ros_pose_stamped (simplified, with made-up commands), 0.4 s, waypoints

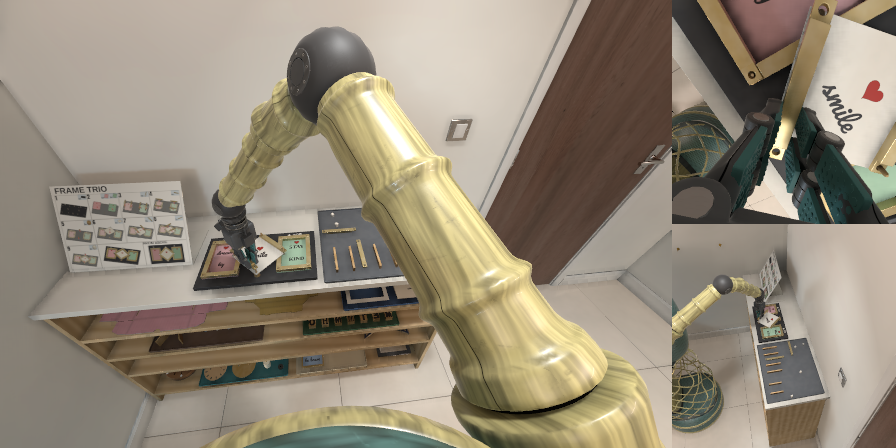R 743 191 82, 0 0 -100, 68 -73 0, 15. Base. Head -9 40. Camera 134 -13 721, 75 -11 -65, -15 -99 0
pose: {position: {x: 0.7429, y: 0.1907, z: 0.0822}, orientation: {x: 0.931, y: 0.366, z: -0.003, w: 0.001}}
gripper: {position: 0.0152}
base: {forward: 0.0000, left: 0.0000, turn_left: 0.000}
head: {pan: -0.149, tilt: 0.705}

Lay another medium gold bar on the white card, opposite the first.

pose: {position: {x: 0.7427, y: 0.1903, z: 0.0662}, orientation: {x: 0.929, y: 0.370, z: -0.001, w: -0.002}}
gripper: {position: 0.0000}
base: {forward: 0.0000, left: 0.0000, turn_left: 0.001}
head: {pan: -0.147, tilt: 0.704}
